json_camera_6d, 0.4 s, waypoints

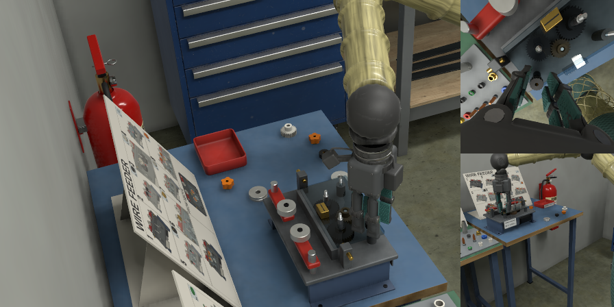R 251 115 1251, 11 79 61, 58 -55 61, 32. Camera 1009, -11 -79 -61
{"arm": {"position": [0.251, 0.115, 1.251], "rotation": [-0.809, -0.281, 0.515, 0.577, -0.547, 0.607], "gripper": 0.032}}

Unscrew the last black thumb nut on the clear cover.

{"arm": {"position": [0.252, 0.115, 1.250], "rotation": [-0.808, -0.283, 0.516, 0.578, -0.547, 0.606], "gripper": 0.000}}
